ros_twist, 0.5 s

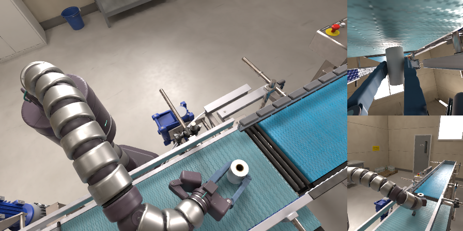R 761 -67 70, 38 82 -42, -91 42 1, 55. Camera 714 -309 774, -26 48 -84, 95 31 -12

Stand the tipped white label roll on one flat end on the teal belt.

twist: {linear: {x: 0.001, y: 0.000, z: -0.024}, angular: {x: 0.00, y: 0.00, z: 0.00}}
gripper: {position: 0.042}
